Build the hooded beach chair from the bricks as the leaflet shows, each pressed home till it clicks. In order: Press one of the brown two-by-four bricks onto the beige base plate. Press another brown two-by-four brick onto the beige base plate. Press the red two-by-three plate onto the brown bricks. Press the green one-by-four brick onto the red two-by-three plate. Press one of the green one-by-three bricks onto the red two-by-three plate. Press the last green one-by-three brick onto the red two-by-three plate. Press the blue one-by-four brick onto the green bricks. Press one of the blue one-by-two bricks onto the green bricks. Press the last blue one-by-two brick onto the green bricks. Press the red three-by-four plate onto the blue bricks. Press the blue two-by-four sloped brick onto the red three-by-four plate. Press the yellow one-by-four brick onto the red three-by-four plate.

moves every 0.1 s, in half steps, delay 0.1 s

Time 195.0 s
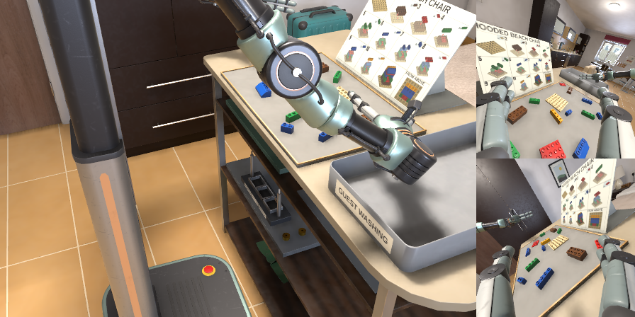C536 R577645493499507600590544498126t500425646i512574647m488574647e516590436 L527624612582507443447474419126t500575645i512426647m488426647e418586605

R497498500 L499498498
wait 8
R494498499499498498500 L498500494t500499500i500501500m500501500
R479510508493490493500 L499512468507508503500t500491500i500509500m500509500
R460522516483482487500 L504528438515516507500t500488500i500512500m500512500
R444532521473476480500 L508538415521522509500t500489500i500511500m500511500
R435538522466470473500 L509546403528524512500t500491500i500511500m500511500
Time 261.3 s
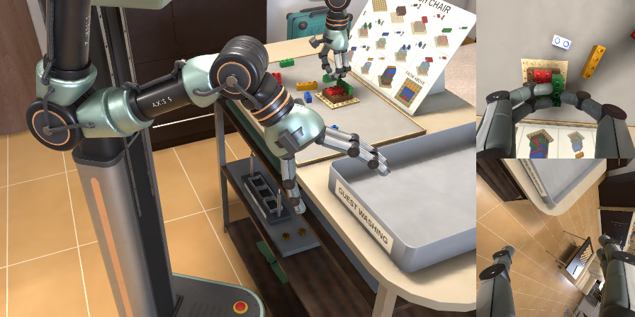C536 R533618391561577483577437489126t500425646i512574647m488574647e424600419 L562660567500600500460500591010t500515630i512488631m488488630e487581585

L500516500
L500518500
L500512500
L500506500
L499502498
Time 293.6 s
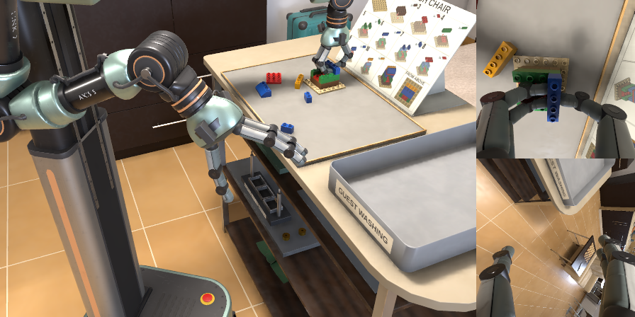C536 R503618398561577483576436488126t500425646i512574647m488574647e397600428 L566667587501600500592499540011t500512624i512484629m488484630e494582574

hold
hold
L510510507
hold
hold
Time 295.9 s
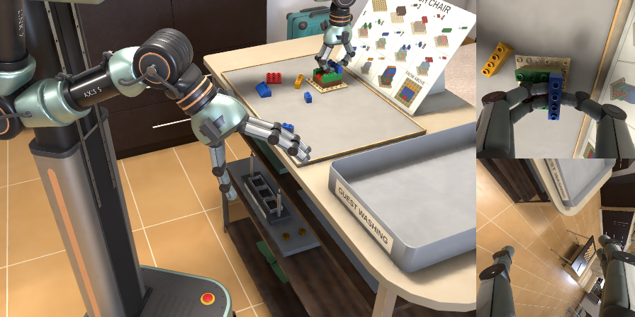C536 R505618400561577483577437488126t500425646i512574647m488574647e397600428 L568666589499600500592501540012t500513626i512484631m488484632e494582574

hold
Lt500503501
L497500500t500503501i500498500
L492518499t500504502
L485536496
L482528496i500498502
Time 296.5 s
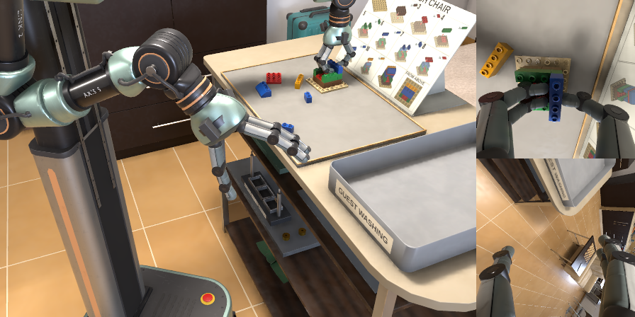C536 R505618400561577483577437488126t500425646i512574647m488574647e397600428 L568666589500600500592500540015t500515624i512483629m488482631e494582574

L485512496t500503505i500497504
L488502497500498503500t500502506
L489494498i500496504
L489492498t500501505
hold
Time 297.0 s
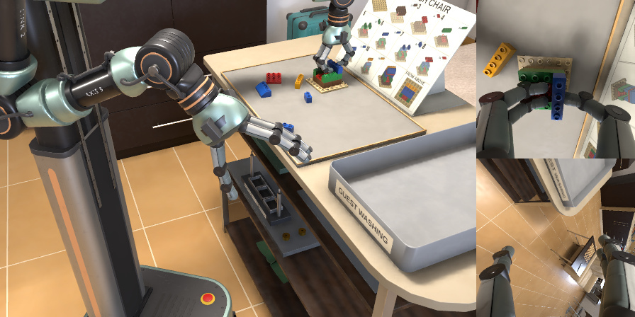C536 R506618400561577483577437489126t500425646i512574647m488574647e397600428 L567665588500600500592500540019t500517627i512481632m488482632e491583576

Lt500500503i500501500
Lt500499500i500501499
Lt500498498i500502498
Lt500498498
Lt500498498
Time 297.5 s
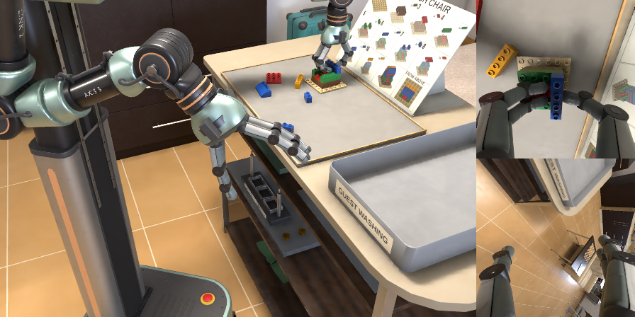C536 R505618400561577483577437488126t500425646i512574647m488574647e397600428 L566665588500600500591500540019t500517629i512481632m488482632e491583576

L499498498
Lt500498498
hold
Lt500499499
hold
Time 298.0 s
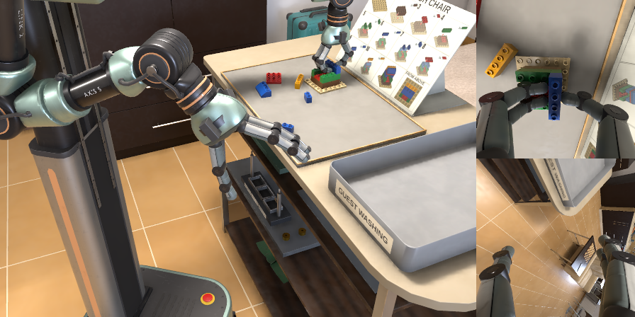C536 R505618400561577483577437488126t500425646i512574647m488574647e397600428 L566666588500600500591500540016t500515627i512482631m488482632e491583576

L496496498500494500500
L496496498500478500500
L497496500500464500500
L497496500500454500500
L499496498500446500500
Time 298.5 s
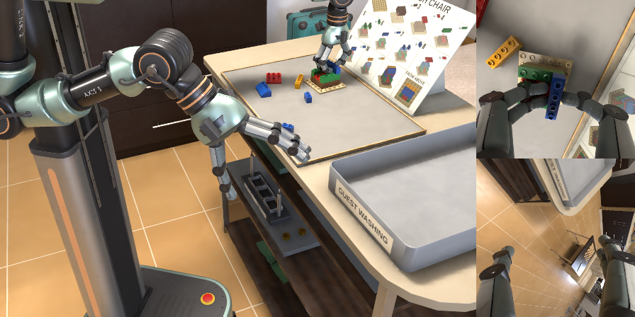C536 R505618400561577483577437488126t500425646i512574647m488574647e397600428 L566665588500600500582500557016t500515627i512482631m488482633e491583576

L499496498502438499500t500501500m500499499
L497496500502434499500m500500499
L497496500500430500500
L497494500500422500500
L497492500500418500500
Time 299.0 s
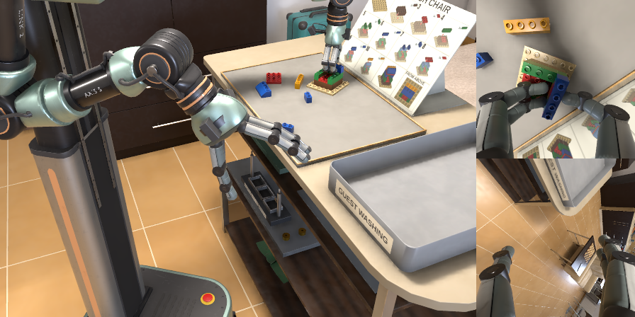C536 R505618400561577483577437488126t500425646i512574647m488574647e397600428 L566665588500600500533500594018t500516627i512482631m488480632e491583576

L497494500500416500500t500499500m500501499
L497496500502416499500
L497498500502412499500
L497498500500414500500
L496498498500412500500m500502500
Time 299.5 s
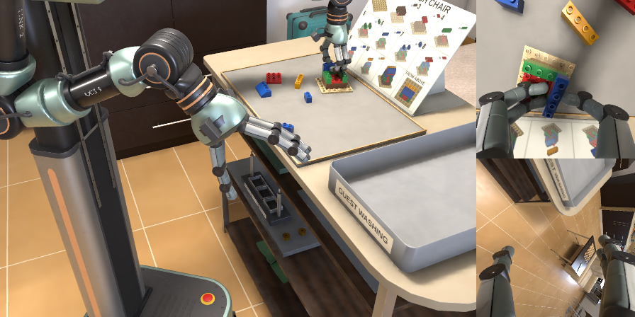C536 R505618400561577483577437488126t500425646i512574647m488574647e397600428 L566665589500600500455499589018t500516627i512482631m488480632e491583576

L496500498500414500500t500499499
L497500500500418500500
L497500500500418500500
L497502500502422499500
L497502500502428499500t500498499m500503500
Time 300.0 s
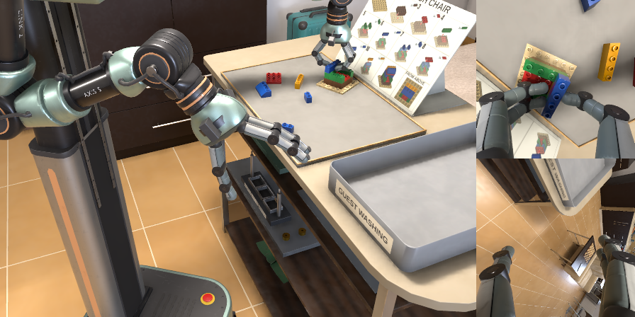C536 R505618400561577483577437488126t500425646i512574647m488574647e397600428 L566665589499600500405499531019t500517627i512482631m488480632e491583576

L497502500500430500500
L497502500500436500500
L498504501500442500500t500495498m500506499
L500504503500452500500t500493497
L498506504498462501500t500496499i500502499m500506497
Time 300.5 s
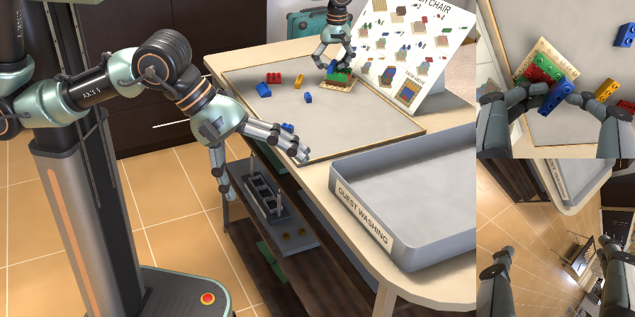C536 R505618399561577483577437488126t500425646i512574647m488574647e397600428 L566664588500600501403500474025t500521629i512482631m488476633e491583576

L497508507498476501500t500495498i500503498m500508496
L499508506500486500500t500492497i500505498m500511495
Lt500490496i500505498
L496506505
hold
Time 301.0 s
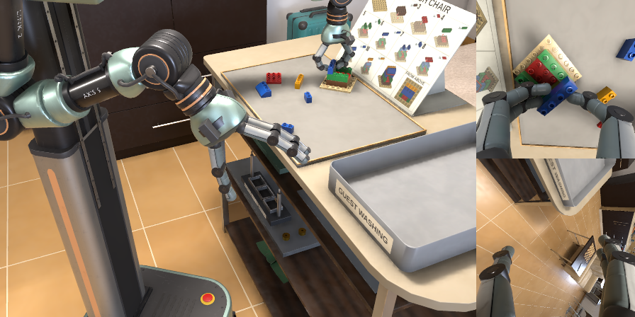C536 R505618399561577483577437488126t500425646i512574647m488574647e397600428 L566664588500600500408500462026t500523630i512487629m488474633e491583576

hold
hold
L498504504501506502500t500494498m500507498
L498502504501520502500t500499500m500501500
L500500503498532501500t500502500i500498500m500498500
L500496503498544501500t500504500i500497500m500497500
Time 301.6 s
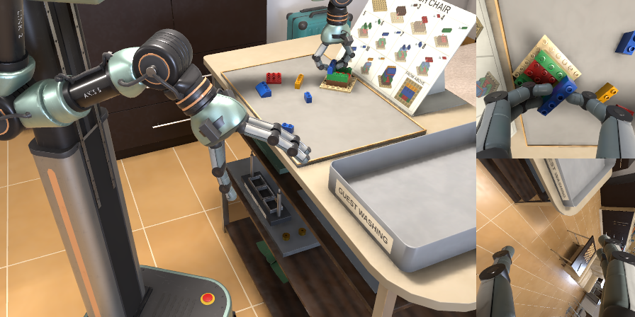C536 R505618400561577483577437488126t500425646i512574647m488574647e397600428 L566665588500600501404500472024t500522630i512488629m488475632e491583576

L498492501500554500500m500496501
L499490498500562500500t500501500
L499484496500560500500i500493501m500502499
L499480496500552500500i500492502m500504499
L498480497500540500500
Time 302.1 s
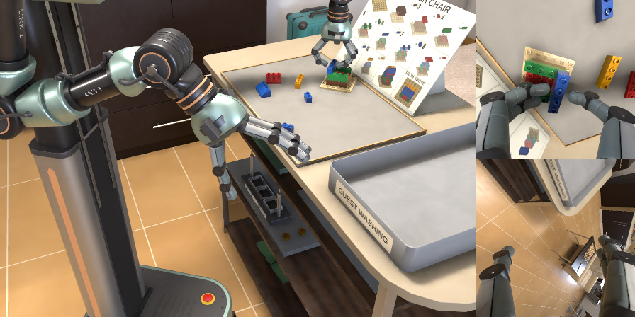C536 R505618400561577483577437489126t500425646i512574647m488574647e397600428 L566662588500600500403500523030t500525630i512483629m488473632e491583577

L499480498500526500500t500499499m500503499
L500486500500514500500
L497492500
hold
hold
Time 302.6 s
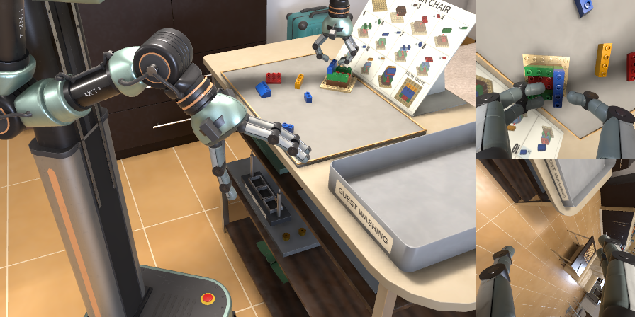C536 R505618400561577483577437488126t500425646i512574647m488574647e397600428 L567659588499600500408499540030t500524629i512478630m488476631e490582578

L499498498
hold
Lt500496500i500504500m500505500
L497502500t500495500i500505500
L496508501m500505500
L497510500t500501500i500501500m500501500
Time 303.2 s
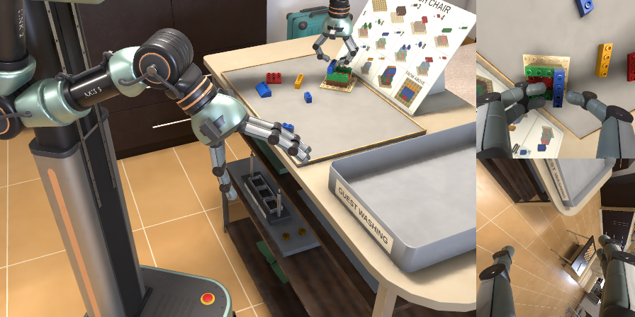C536 R505618400561577483577437488126t500425646i512574647m488574647e397600428 L567660588499600500408499540025t500522629i512480631m488479631e490582578

L497508500t500499499i500501499m500502499
Lt500499500i500501500m500501500
L499500498t500499500m500502500
Lt500497499i500504499m500504499
Lt500499500i500501500m500501500
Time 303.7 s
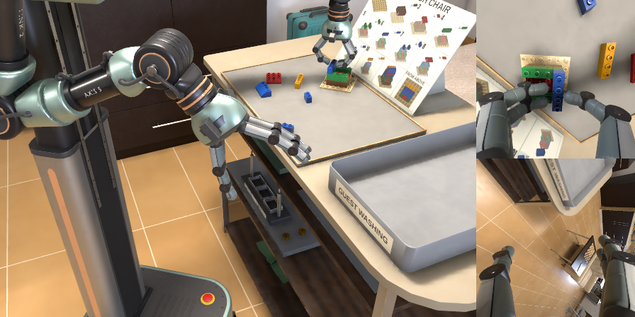C536 R505618400561577483577437488126t500425646i512574647m488574647e397600428 L567662588499600500408499540020t500520629i512482630m488482631e491583577

Li500499500
Lt500500501i500498501m500498500
hold
Lm500499500
hold
L494496499
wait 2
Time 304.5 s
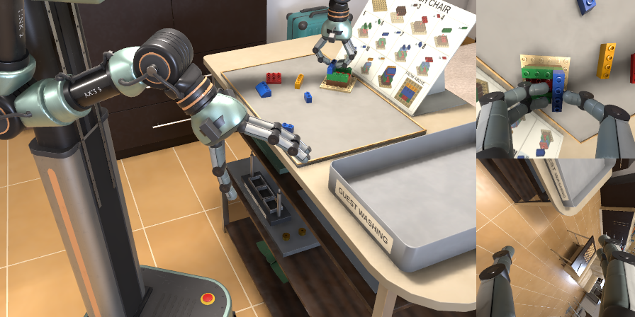C536 R505618400561577483577437488126t500425646i512574647m488574647e397600428 L566662588499600500408499540019t500519629i512483631m488482630e490583577

hold
Lt500495500i500505500m500505500
hold
Lt500495500i500505500
L499498498t500502500i500505500m500505500
Lt500502500i500505500m500505500
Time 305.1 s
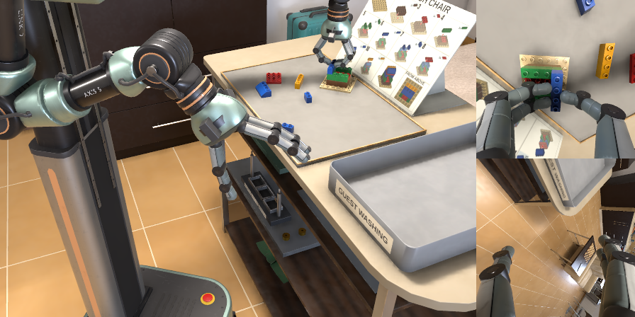C536 R505618400561577483577437488126t500425646i512574647m488574647e397600428 L566662588499600500408499540011t500515630i512487631m488487630e490583577

Li500500499
Li500499500m500505500
Lt500497498i500501499m500501499
Lt500495498i500503499m500501499
Li500504499
Lt500495498m500503499
L497502500i500504498m500504498
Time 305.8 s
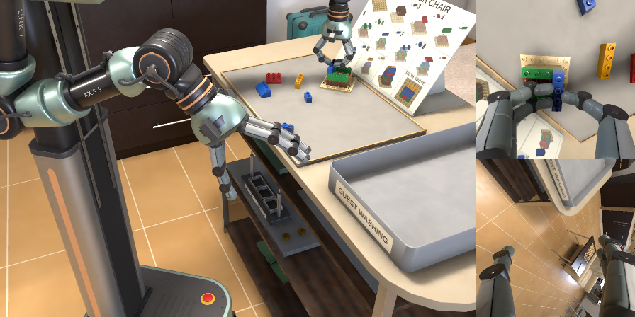C536 R505618400561577483577437488126t500425646i512574647m488574647e397600428 L566662588500600500408500540010t500516630i512489630m488489631e490583577

L497506500t500494497i500505498
L499512498m500505498
L499518498
L497524500
L497528500
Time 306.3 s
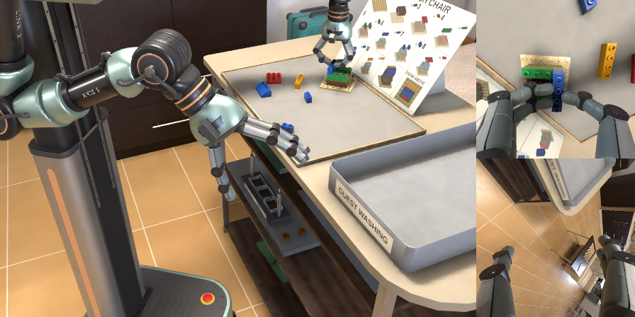C536 R504618399561577483577437488126t500425646i512574647m488574647e397600428 L566662588500600501408500540010t500517629i512490630m488490630e491583576

L497534500
L497536500
hold
L496524501
L496504501
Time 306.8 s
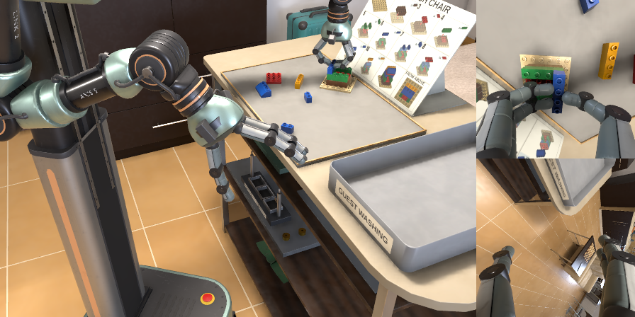C536 R504618399561577483576437488126t500425646i512574647m488574647e397600428 L567663588500600501408500540011t500517627i512490629m488490629e492582575

L496496501
L497498500t500492498i500506498m500506498
Lt500495498i500504498m500504498
hold
hold
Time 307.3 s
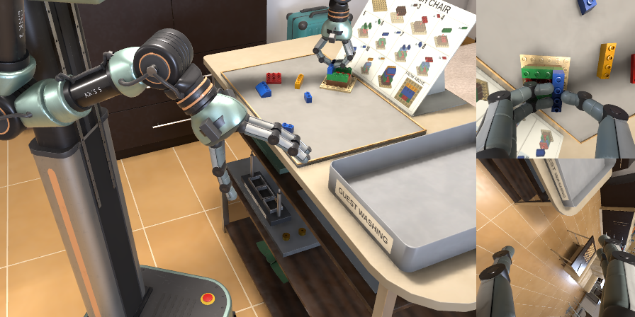C536 R505618400561577483577437488126t500425646i512574647m488574647e397600428 L566662588499600500408499540010t500516629i512489631m488489631e491583577

L497498500
L497496500
L497494500
L497490500
L497490500
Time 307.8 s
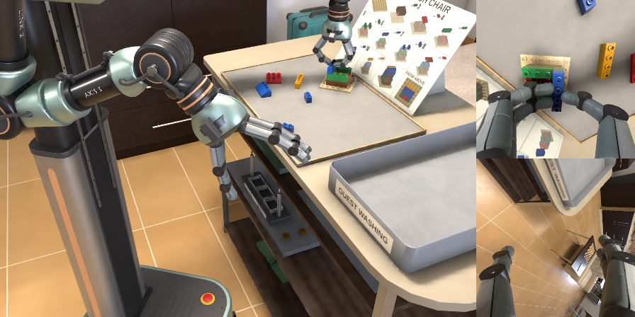C536 R505618400561577483577437488126t500425646i512574647m488574647e397600428 L566662588499600500408499540010t500516629i512489631m488490631e490583577

L499490498
Lt500493497i500505498m500505498
hold
Lt500492496i500506497m500506497
hold
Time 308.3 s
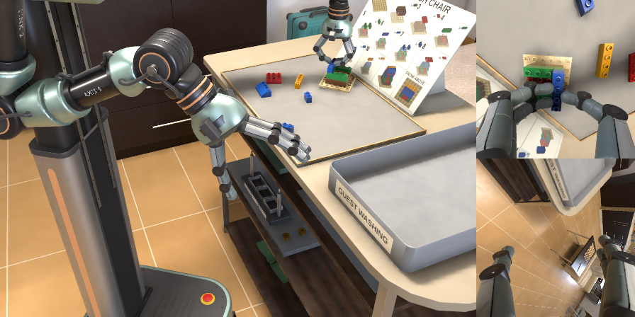C536 R505618400561577483577437488126t500425646i512574647m488574647e397600428 L566661588499600500408499540009t500516629i512489631m488489631e490583578

hold
L497500500
L497504500500502500500
L498504497500512500500
L500500493500524500500
L500498490500536500500
L502498489500546500500
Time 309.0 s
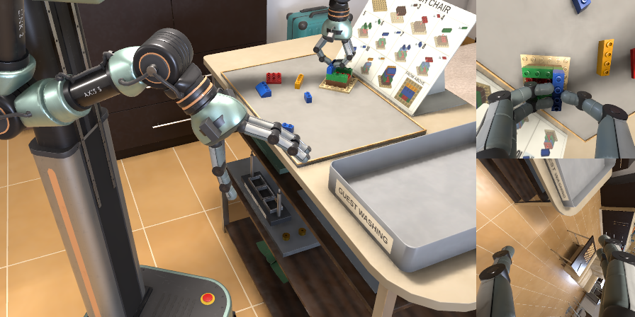C536 R505618400561577483577437488126t500425646i512574647m488574647e397600428 L567662588499600500412499548009t500516630i512489631m488490631e490583577

L502498486500556500500
L504498485500564500500
L507498483500568500500
L508498480500574500500
L510498476500578500500
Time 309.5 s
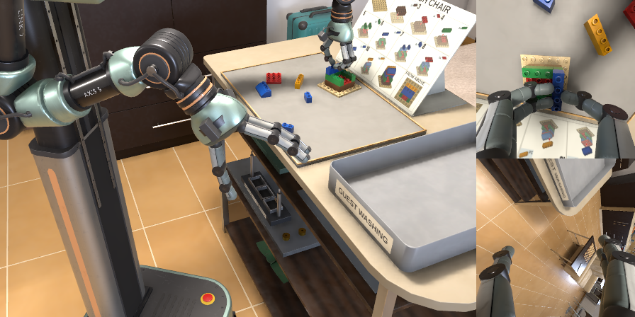C536 R505618400561577483577437488126t500425646i512574647m488574647e397600428 L568662584499600500449499586009t500516630i512489631m488490631e492583575

L510498473500578500500
L510498473500578500500
L511498470500580500500
L509498469500578500500
L508498467500574500500
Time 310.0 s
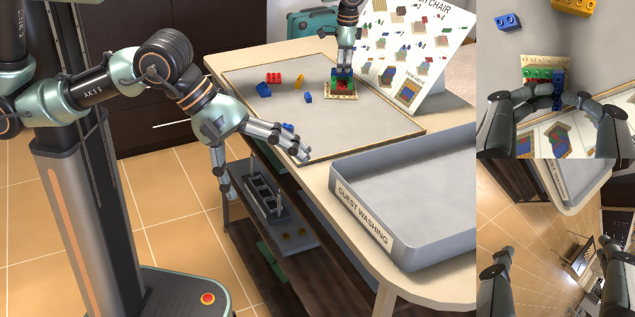C536 R505618400561577483577437488126t500425646i512574647m488574647e397600428 L572662577500600500521500598009t500516630i512489631m488490631e495584570

L508498467500572500500
L507498468500566500500
L505498472500558500500
L501498474500550500500
L500498480500542500500t500491494
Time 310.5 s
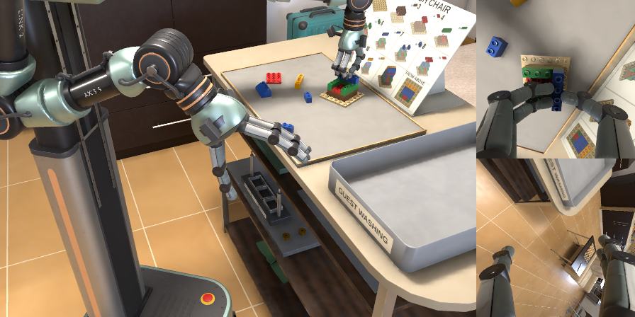C536 R505618400561577483577437488126t500425646i512574647m488574647e397600428 L574662569500600501575500566009t500516630i512489631m488490631e497585564

L500498483500532500500
L500500490500518500500
hold
hold
L497500500
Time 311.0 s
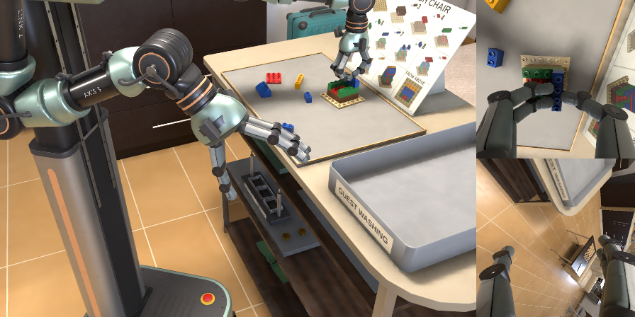C536 R505618400561577483577437488126t500425646i512574647m488574647e397600428 L575662565500600501589500545009t500516630i512489631m488489631e497586562

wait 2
L497498500t500496497i500503499m500503499
L497496500t500501500i500501500m500501500
L497494500t500502500i500498500m500498500
L498490501t500503500i500497500m500497500
L498486501t500504500i500495500m500495500
L497482500t500502500i500494500m500494500
L494478499500498500500
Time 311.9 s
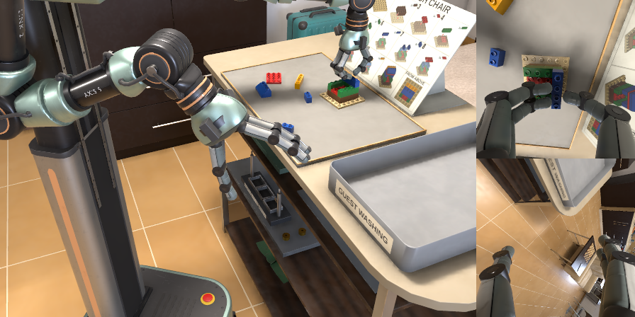C536 R505618400561577483577437488126t500425646i512574647m488574647e397600428 L575660565500600501589500545016t500519630i512486631m488486631e497586563

L490478497500494500500t500499500
L480482497500478500500
L472484495500462500500
L464490494499450498500
L458496493499440498500
